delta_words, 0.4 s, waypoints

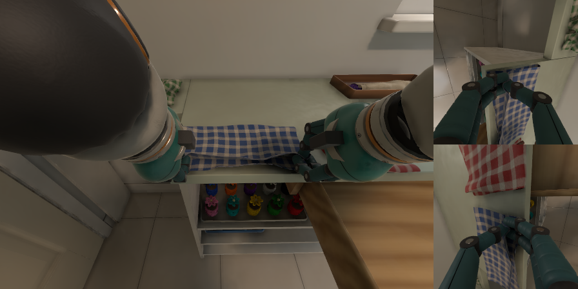R 160 221 199, 1 83 56, 0 56 -83, 0, tips 0 -4 143, 12 4 145, -12 5 145. L -68 222 197, 0 84 54, 0 -54 84, 0, tips 0 3 142, 12 -3 145, -12 -4 145. Base. Head 0 44. Camera 1045, 0 69 72, 100 0 0

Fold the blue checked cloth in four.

R left 1 up 3 away 6 tipnear 3 open 10t500490502i500508501m500507501 L up 3 away 6 tipnear 3 open 10t500510503i500491501m500492501 B500500500 E502500
